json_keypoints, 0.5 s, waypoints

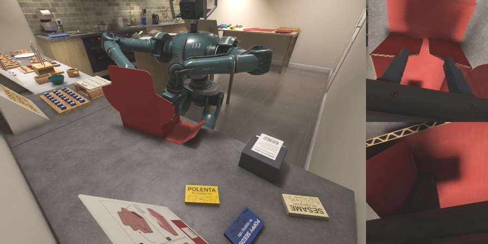R 469 -90 16, 8 -1 -100, -2 100 -1, 0. L 470 119 89, 1 -15 -99, 100 -3 1, 57. Base. Camera 979 461 480, -71 -40 -58, -49 87 -1
{"right": {"points": [459.3, -89.7, 135.2, 469.6, -100.3, 15.7, 469.2, -80.3, 15.5]}, "left": {"points": [469.5, 136.4, 207.9, 508.6, 117.8, 89.6, 431.9, 120.1, 88.8]}, "base": [0.0, 0.0, 0.000]}

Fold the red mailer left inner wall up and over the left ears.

{"right": {"points": [460.2, -90.4, 128.3, 470.0, -101.4, 8.7, 469.7, -81.4, 8.6]}, "left": {"points": [458.4, 151.9, 241.2, 507.9, 145.6, 123.7, 423.1, 126.7, 121.2]}, "base": [-0.1, 0.1, 0.000]}
